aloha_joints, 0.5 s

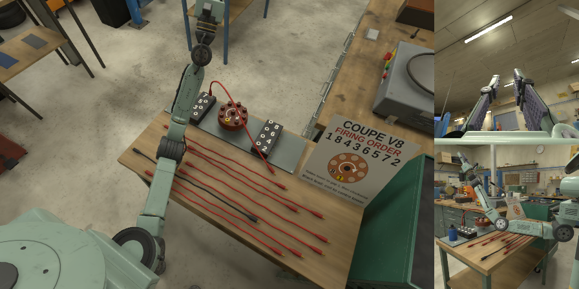R joints -27 86 23 61 -95 9 -94, 945 171 604, 57 8 82, 38 -91 -18, 27. Torso joints 519. Base. Camera 320 -214 851, 42 27 -86, 53 -85 -1
[-0.471, 1.496, 0.395, 1.073, -1.654, 0.158, -1.641, 0.22, 0.519, 0.000, 0.000, 0.000]

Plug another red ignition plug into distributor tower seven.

[-0.178, 1.478, 0.175, 0.939, -1.424, 0.461, -1.449, 0.22, 0.520, 0.000, 0.000, 0.000]
